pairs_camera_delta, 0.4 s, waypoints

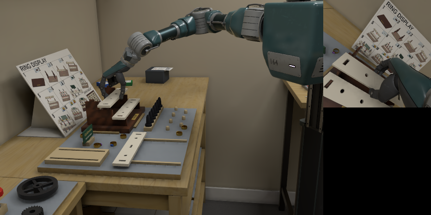R -185 -46 1340, 1 95 31, -99 -5 16, 42, tips 15 18 124, 24 75 126, 6 75 125, -10 43 56, -22 42 51. Base. Camera 478, -4 -95 -30

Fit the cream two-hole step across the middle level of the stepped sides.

position x=+0 y=+9 z=+3 rotation rx=+0.2 ry=+0.0 rz=+0.3 grip=-14 thumb thumb_x=+1 thumb_y=+22 thumb_z=-5 index index_x=-1 index_y=-12 index_z=-2 middle middle_x=-1 middle_y=-11 middle_z=-3 ring ring_x=+0 ring_y=+0 ring_z=+0 little little_x=+1 little_y=-1 little_z=+1 | base forward=+0 left=+0 turn_left=-0.1
